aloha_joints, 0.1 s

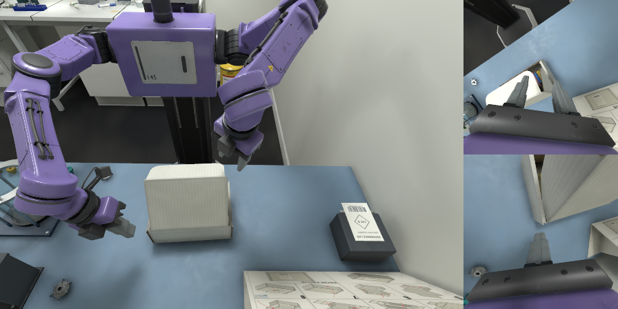R joints 101 7 60 45 -16 -84 48, 639 -29 125, -7 36 -93, -4 93 36, 0. L joints 137 33 40 86 -6 -104 22, 508 224 247, -23 -8 -97, 62 76 -20, 48. Torso joints 701. Base. Camera 876 211 655, -68 2 -73, 1 100 2
[2.391, 0.576, 0.693, 1.498, -0.112, -1.821, 0.380, 0.51, 1.754, 0.124, 1.045, 0.785, -0.286, -1.471, 0.835, 0.00, 0.701, 0.000, 0.000, 0.000]

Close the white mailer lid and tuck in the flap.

[2.285, 0.499, 0.845, 1.420, -0.095, -1.908, 0.151, 0.64, 1.642, -0.019, 1.060, 0.620, -0.303, -1.362, 0.757, 0.00, 0.702, 0.000, 0.000, 0.000]
